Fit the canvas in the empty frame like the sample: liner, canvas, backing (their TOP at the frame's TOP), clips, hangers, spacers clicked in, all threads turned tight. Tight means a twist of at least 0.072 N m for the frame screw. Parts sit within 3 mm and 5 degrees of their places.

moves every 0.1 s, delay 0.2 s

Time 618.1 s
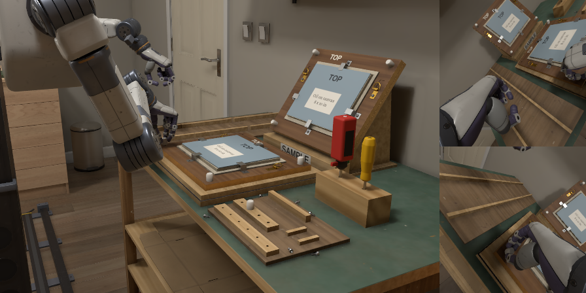C518 R455605602507600503569493572009t515533625i524557626m506559625r490542556l478542551e452582504 L448573649500600500400500499005t518467606i518439608m506457574r490460566l479461560e343519663

hold
hold
hold
Rt503524491i498487495m499489495r500500501l501500501
R500501500t505538481i496480491m499482491
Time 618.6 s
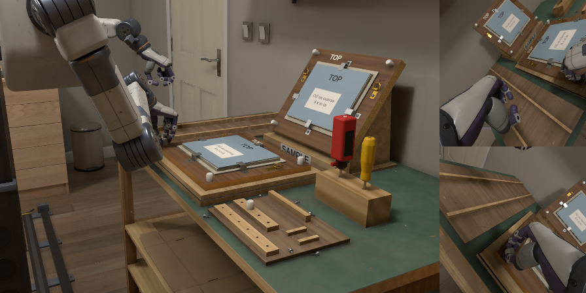C518 R455606602507600503569493572009t515533625i524557626m506559625r490542556l478542551e452582503 L448573649500600500400500499005t518467606i518439608m506457574r490460566l479461560e343519663

R500503500t507545473i495476488m499477487
R500507500t507545473i494477488r500501499
R500508500t508545473i494476488m497475486
R500511500m499475485l500500499
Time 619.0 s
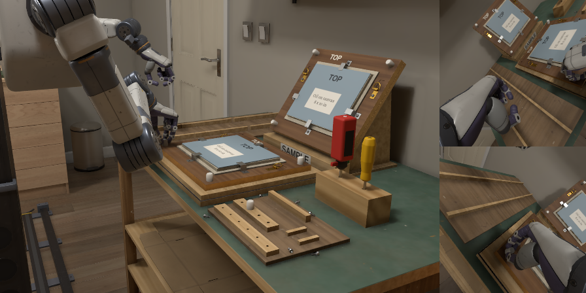C518 R455606602507600503569493572006t514535624i524555625m506559625r490542557l479542552e452582503 L448573649500600500400500499005t518467606i518439608m506457574r490460566l479461560e343519663

R501514500
R501517500t508544473m499476486
R501517499
hold
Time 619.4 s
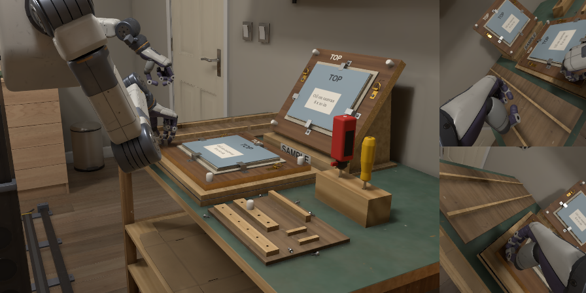C518 R455607602508600505569492572006t514536624i524554625m506559625r490543556l478542551e452582503 L448573649500600500400500499005t518467606i518439608m506457574r490460566l479461560e343519663

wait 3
R501512500
R501507500
R501502500
R501499500
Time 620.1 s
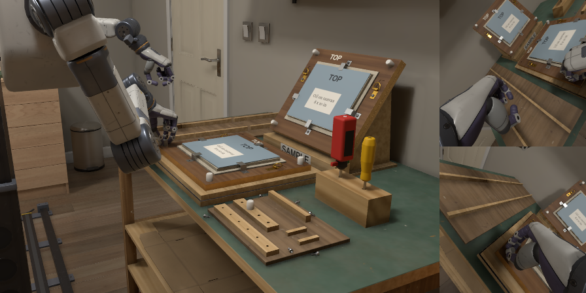C518 R455607602508600505569491572006t514536624i524555625m506560625r490543556l478542551e452582503 L447573649500600500400500499005t518467606i518439608m506457574r490460566l479461560e343519663

R500498500
hold
hold
hold
